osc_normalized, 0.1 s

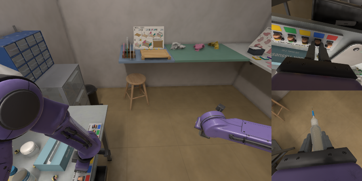R 499 -367 147, 49 -35 -80, -57 -82 0, 34. L 408 224 32, 1 36 -93, -100 4 0, 17. Base. Camera 137 -6 670, 80 -6 -60, -7 -100 0

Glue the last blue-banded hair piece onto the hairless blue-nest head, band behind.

[0.000, 0.000, 0.000, 0.000, 0.000, 0.000, 0.30, 0.000, 0.000, 0.000, 0.000, 0.000, 0.000, 0.32, 0.000, 0.000, 0.000]
